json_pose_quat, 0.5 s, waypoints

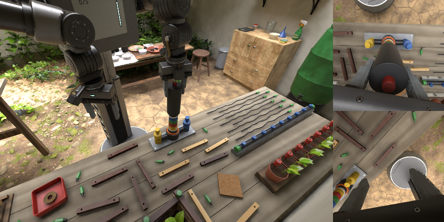R 416 -212 242, 0 0 -100, -74 -68 0, 80. L 530 36 281, 0 0 -100, 46 89 0, 57. Camera 864 -336 627, -53 52 -67, 70 71 0
{"right": {"position": [0.416, -0.212, 0.242], "rotation": [0.002, -0.915, 0.403, 0.000], "gripper": 0.080}, "left": {"position": [0.530, 0.036, 0.281], "rotation": [0.000, -0.239, -0.971, 0.000], "gripper": 0.057}}

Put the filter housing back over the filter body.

{"left": {"position": [0.530, 0.036, 0.222], "gripper": 0.047}}
